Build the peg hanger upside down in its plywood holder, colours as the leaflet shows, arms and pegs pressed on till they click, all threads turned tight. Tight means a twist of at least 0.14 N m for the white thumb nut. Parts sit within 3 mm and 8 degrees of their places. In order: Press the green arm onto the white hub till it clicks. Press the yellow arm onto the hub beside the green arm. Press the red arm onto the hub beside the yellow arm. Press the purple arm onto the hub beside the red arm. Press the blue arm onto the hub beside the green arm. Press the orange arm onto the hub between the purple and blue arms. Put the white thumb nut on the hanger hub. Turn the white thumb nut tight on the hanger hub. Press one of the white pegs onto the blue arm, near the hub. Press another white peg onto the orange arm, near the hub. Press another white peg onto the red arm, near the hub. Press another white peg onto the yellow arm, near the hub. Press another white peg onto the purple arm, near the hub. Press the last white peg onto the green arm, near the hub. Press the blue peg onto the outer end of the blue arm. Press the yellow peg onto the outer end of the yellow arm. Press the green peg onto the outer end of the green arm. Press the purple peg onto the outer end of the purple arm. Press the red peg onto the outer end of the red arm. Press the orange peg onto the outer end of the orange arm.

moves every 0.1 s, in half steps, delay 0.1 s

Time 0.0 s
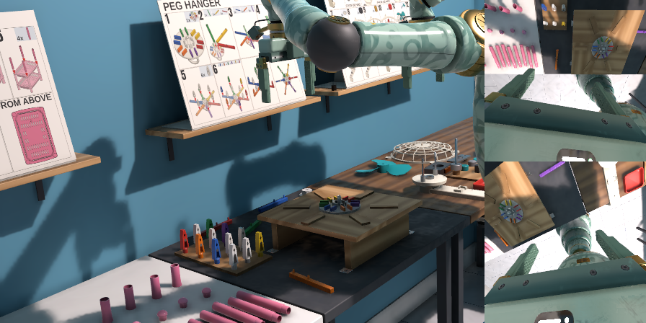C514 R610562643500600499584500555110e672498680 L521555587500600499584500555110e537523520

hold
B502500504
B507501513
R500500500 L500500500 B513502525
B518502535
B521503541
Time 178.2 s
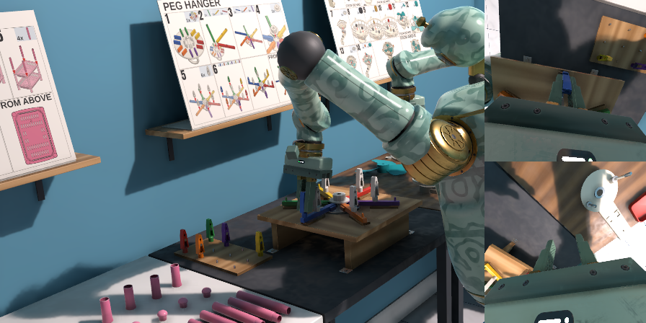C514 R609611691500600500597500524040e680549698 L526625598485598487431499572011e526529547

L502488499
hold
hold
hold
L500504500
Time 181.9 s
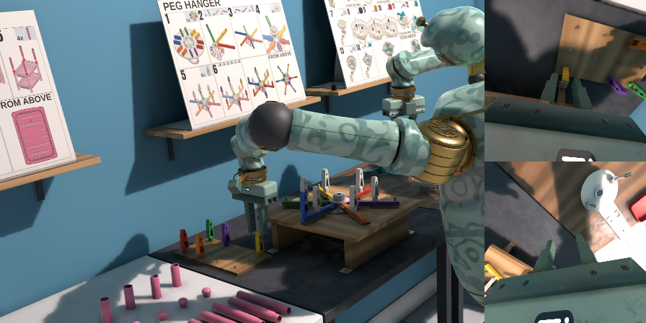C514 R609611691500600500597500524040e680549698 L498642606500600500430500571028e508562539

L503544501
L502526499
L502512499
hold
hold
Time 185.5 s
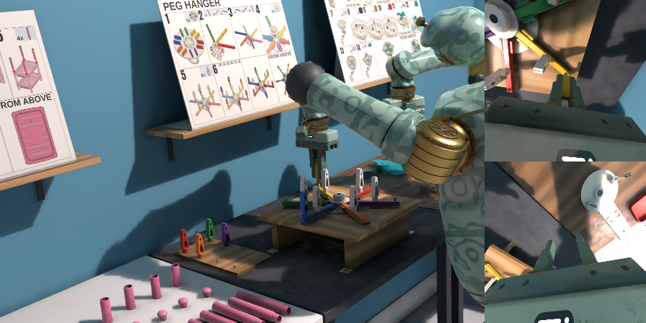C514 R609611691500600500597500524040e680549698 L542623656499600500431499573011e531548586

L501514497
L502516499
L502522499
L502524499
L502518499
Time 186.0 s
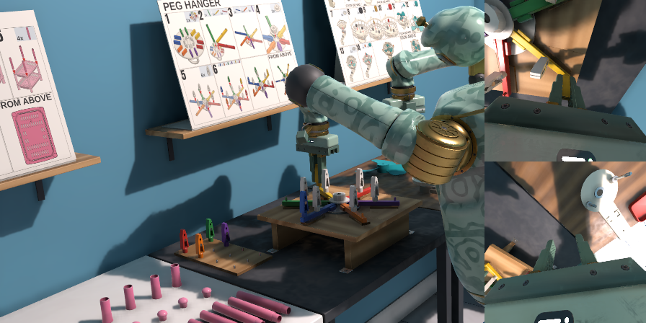C514 R609611691500600500597500524040e680549698 L541626655498600501431498573011e531549586

L502506499
L502496499
L502488499
L502488499
hold
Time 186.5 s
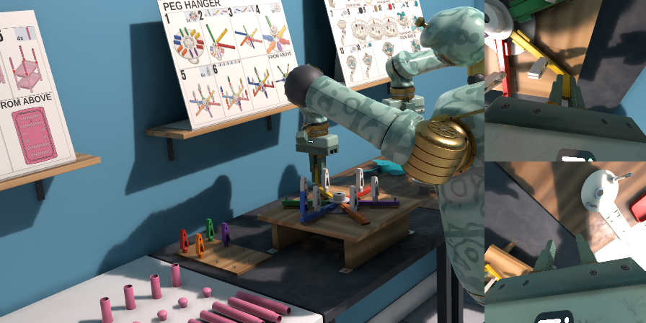C514 R609611691500600500597500524040e680549698 L541625655498600500431499573011e531548586

hold
hold
L503502501
L503508501e504500505
hold
L502502499
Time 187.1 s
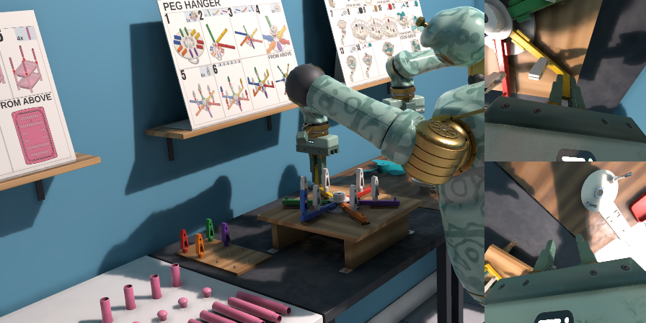C514 R609611691500600500597500524040e680549698 L541626655498600500431499573011e531548587

hold
hold
L502500499500500500517
hold
hold
hold
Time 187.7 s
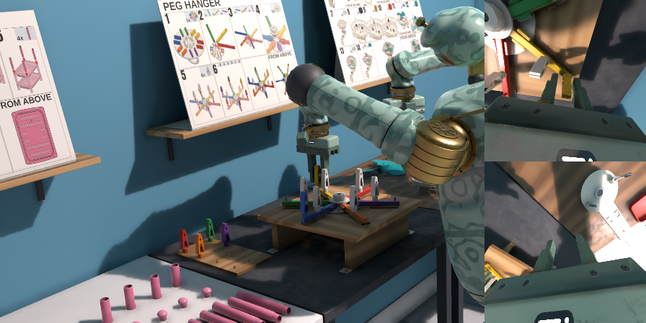C514 R609611691500600500597500524040e680549698 L542626656498600500431499573028e531548587

L498488496
L496468495
L489452489499500498500
L479444481497500499500
L466438471
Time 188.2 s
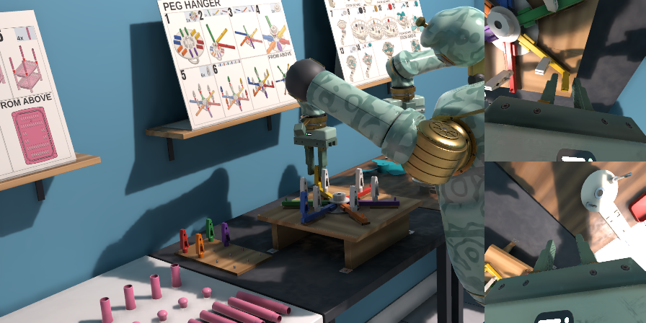C514 R609611691500600500597500524040e680549698 L539617653499600500431499572028e531544583

L454430463497500499500
L444438459496504500500
L436460462496508502500
L430498468495524504500
L425538477495546509500
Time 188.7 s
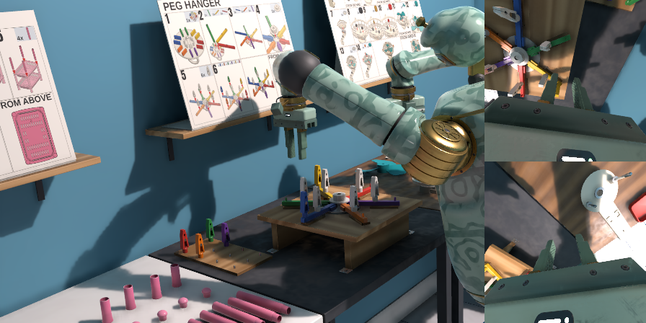C514 R609611691500600500597500524040e680549698 L523605644498600497438501578028e525541573

L423562482495562513500
L420562479495572515500
L416552476496578517500
L412544476499578518500
L410542481503578518500e465552452
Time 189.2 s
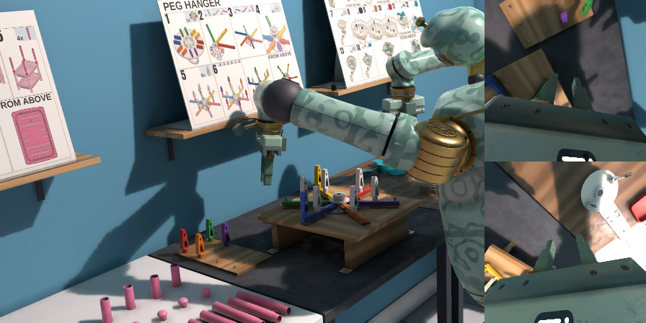C514 R609611691500600500597500524040e680549698 L500620638483598500500500600028e515556566

L411546485505578517500e468552450
L412548487507576517500
L412546487509576516500
L419540488510564513500
L433534489508540510500
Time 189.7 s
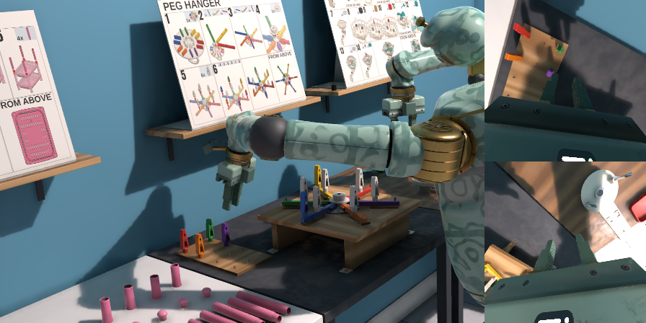C514 R609611691500600500597500524040e680549698 L477633634476595520565500576028e508572553

L456522493506518504500
L480508498503506501500
hold
hold
hold
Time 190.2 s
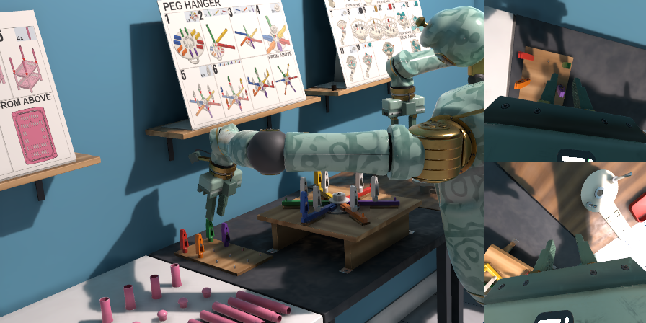C514 R609611691500600500597500524040e680549698 L471636633476594524571500570028e508575551

L497504508
L489514515
L487534516501500502500
L488552514
L489556511
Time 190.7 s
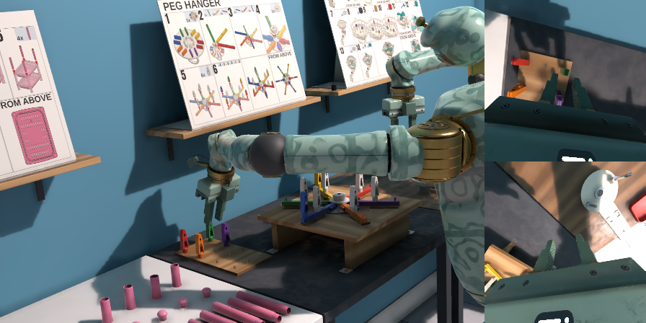C514 R609611691500600500597500524040e680549698 L468643636476594524571500570028e508580556

L491552510502500504500
L492538508
L495524504
L498512501
L500502500
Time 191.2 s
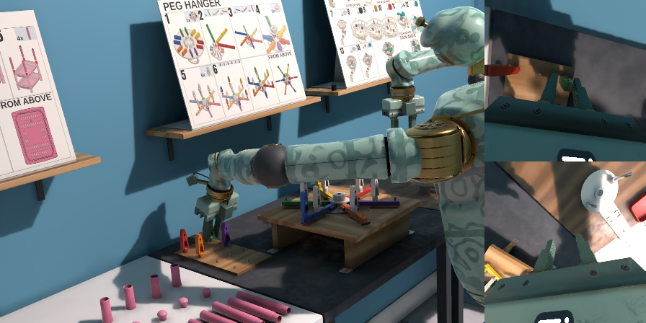C514 R609611691500600500597500524040e680549698 L466653638474593525571501570028e510585559

L500498500501500502500
hold
hold
L502498499500500500472
hold
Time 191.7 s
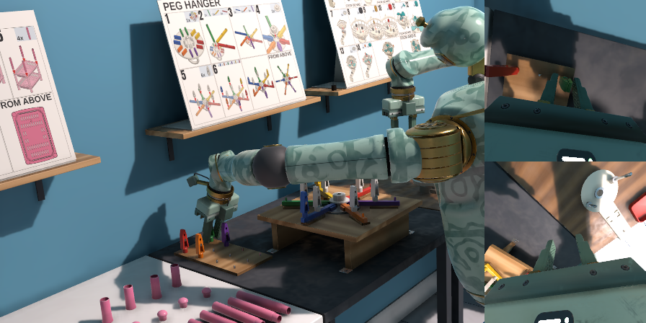C514 R609611691500600500597500524040e680549698 L466653638474593525571501570023e510585559

hold
hold
L502494499
L506476500
L516456502503502501500e495470487
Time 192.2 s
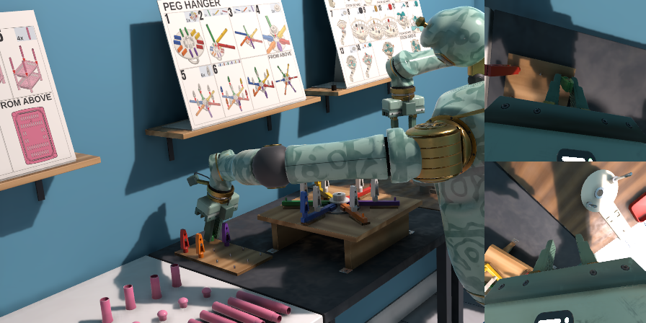C514 R609611691500600500597500524040e680549698 L467651638474593525571501570018e509584559

L543440504503504501500
L571432503503504501500
L588434498
L596440492499500498500
L600444486497500497500
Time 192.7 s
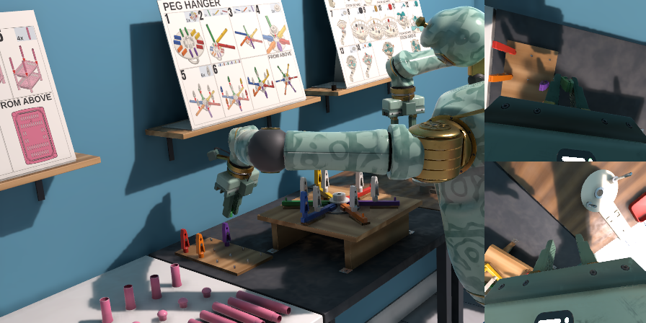C514 R609611691500600500597500524040e680549698 L486634639473592528573500569018e508572551

L603446481496500495500
L604450480
L602456479497500497500e508450494
L587474479497500497500
L568490480
